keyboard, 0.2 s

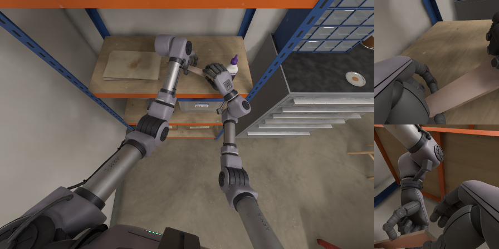R 93 496 448, -55 31 78, -27 -95 18, 30, tips 15 24 125, 22 69 126, 5 69 125, -13 70 122, -33 70 110. L 20 544 519, 16 98 -9, -49 0 -87, 17, tips 15 -24 109, 23 -66 109, 5 -45 63, -12 -43 56, -28 -40 51. Base. Camera 1540, 0 93 36, 100 0 0

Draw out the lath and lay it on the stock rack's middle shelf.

R> d6 r12 s7 L> d1 f6 i1 j2 x15
